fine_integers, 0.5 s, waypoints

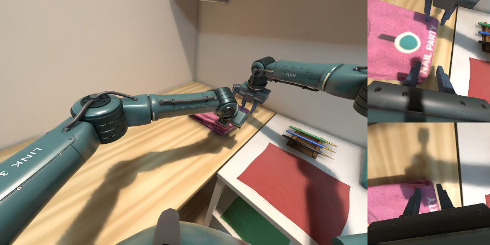R 626 -365 856, 19 -12 -97, -77 -63 -8, 36. L 527 -251 860, 45 -49 -75, -78 -62 -6, 36. Base. Camera 115 -8 1203, 78 -7 -63, -9 -100 0
62585,-36487,85560,27910,-13438,3516,3597,52713,-25059,85988,24399,-12105,9597,3624,0,0,0

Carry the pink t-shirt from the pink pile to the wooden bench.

62531,-36462,84506,27839,-13563,3508,3597,52720,-25063,84963,24403,-12099,9599,3624,-2,5,-4
